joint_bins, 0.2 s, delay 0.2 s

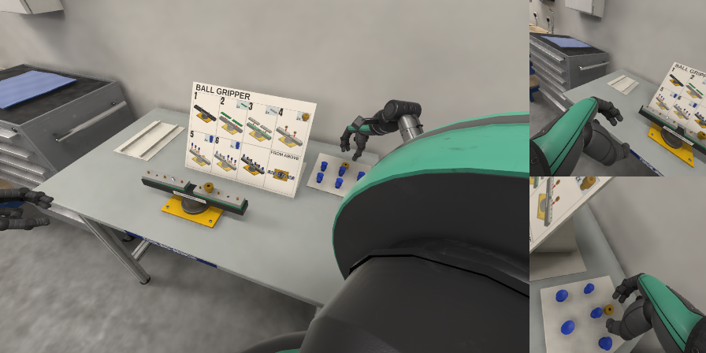R joints -12 40 51 89 46 -75 -14, 317 -670 108, -2 2 -100, 90 -43 -3, 36, tips 15 21 125, 24 72 125, 6 73 125, -10 40 66, -22 39 60. L joints 35 13 -6 78 61 -73 12, 588 93 183, -15 -75 -64, -98 20 0, 40, tips 15 -19 124, 24 -75 125, 7 -74 125, -10 -40 66, -22 -39 59. Torso joints 366. Base. Head -42 43. Camera 73 -56 568, 53 -49 -70, -67 -74 2

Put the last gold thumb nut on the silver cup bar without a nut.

134 130 122 112 132 137 115 98 128 128 128 128 128 128 128 128 128 128 128 128 128 128 128 128 128 128 128 128 128 128 107 128 128 128 128 128 128 128 128 128 128 128 128 128 128 128 128 128 128 128 128 128
